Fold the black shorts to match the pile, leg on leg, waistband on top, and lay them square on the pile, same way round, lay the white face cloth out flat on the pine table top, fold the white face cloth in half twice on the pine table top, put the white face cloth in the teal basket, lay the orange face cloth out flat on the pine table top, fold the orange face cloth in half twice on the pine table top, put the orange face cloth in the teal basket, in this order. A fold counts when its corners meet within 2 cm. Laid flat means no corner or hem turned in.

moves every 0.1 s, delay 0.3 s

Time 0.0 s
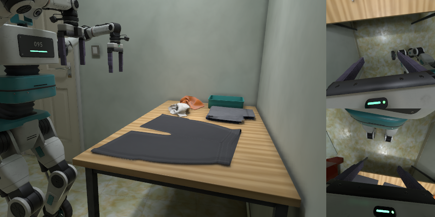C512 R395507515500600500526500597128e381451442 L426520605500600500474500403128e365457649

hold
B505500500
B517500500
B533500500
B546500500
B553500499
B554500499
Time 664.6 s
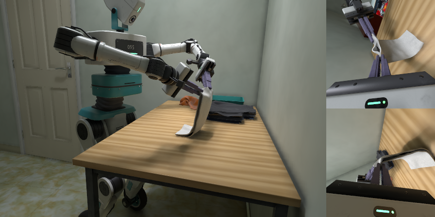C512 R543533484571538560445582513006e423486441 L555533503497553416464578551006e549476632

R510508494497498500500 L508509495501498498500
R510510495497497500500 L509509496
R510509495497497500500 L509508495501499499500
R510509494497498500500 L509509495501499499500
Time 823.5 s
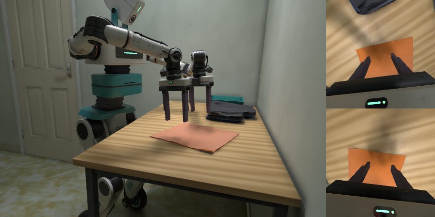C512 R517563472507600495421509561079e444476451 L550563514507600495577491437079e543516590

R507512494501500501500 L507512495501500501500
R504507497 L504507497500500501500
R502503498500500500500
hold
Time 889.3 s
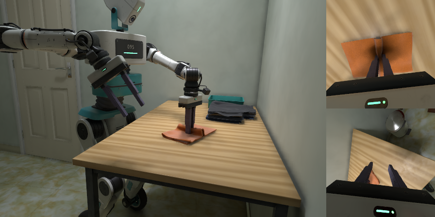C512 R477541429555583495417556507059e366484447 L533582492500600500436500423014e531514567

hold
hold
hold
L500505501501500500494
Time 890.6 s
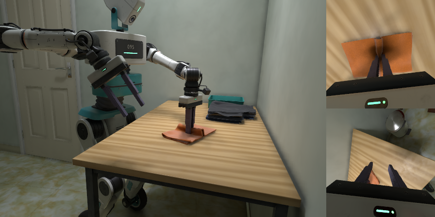C512 R477541429555583495417556507059e366484447 L533582492500600500436500424012e531514567

L500496502
L500491501
L501487501
L500484501
L500482500
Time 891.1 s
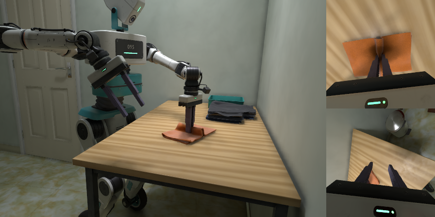C512 R477541429555583495417556507059e366484447 L533580492500600500436500424011e531514568

L500481500
L500481500
L500481500
L500481500499500501500
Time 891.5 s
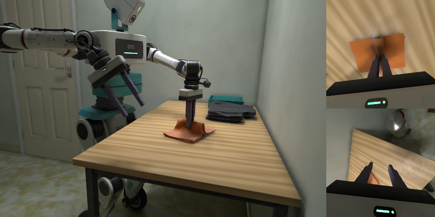C512 R477541429555583495417556507059e366484447 L533573493500600500436500424010e533511568

L500481500
L500481500499500501500
L499481499498500501500
L499482499498500502500
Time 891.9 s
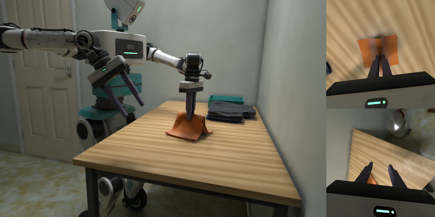C512 R477541429555583495417556507059e366484447 L533565493499600499436499424010e534508567

L499482499498500502500
L498484498497500503500
L498486497495500504500
L498489496494500506500e506499509
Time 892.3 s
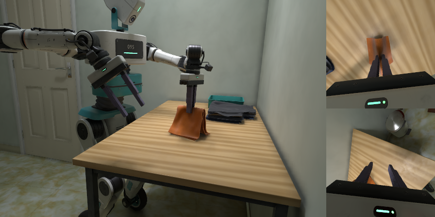C512 R477541429555583495417556507059e366484447 L533557492497600497436496424010e535505568

L496491496493500506500e507500511
L494491494492500506500e505504510
L494492493492500507500
L493493491492500507500
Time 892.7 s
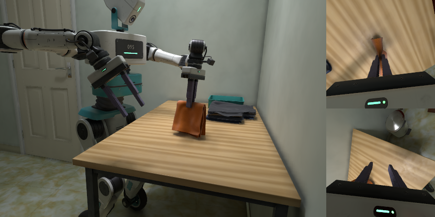C512 R477541429555583495417556507059e366484447 L532551491491599489436486424010e537504570

L493494491492499507500
L493495491492499506500
L493496491492500506500
L493498491492500506500
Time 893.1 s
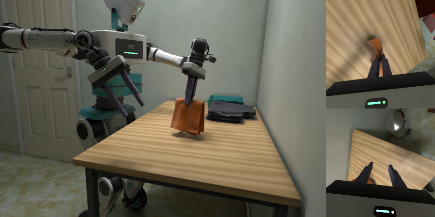C512 R477541429555583495417556507059e366484447 L529548488481596478438471427010e539506573

L493499492492500507500
L493500492492500507500
L494500492492500506500
L494500492492500506500
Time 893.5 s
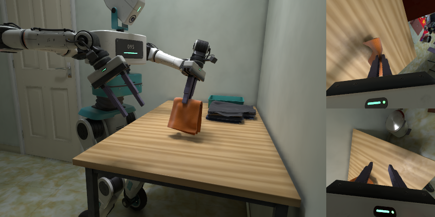C512 R477541429555583495417556507059e366484447 L526546484473591467442458430010e539510576

L493500492492500506500
L493500491492500506500
L493500491492500507500
L493500491492500507500
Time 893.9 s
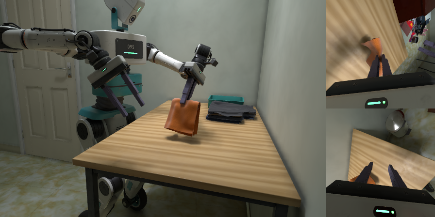C512 R477541429555583495417556507059e366484447 L523546480465583457447445436010e538515579

L493500492493500506500
L493500492492500506500
L492500491492500506500
L493501491492500506500
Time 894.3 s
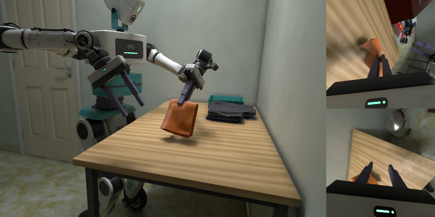C512 R477541429555583495417556507059e366484447 L520546477457574449452433443010e537520581

L493500490492500506500
L492500490492500507500
L492500491492500507500
L492501491492500506500
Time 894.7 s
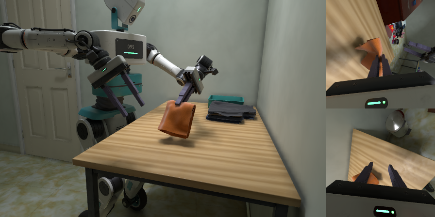C512 R477541429555583495417556507059e366484447 L517546473451564441459423451010e534526582

L492502490493500506500
L492501490493500506500
L492501491493500506500
L494501492494499505500
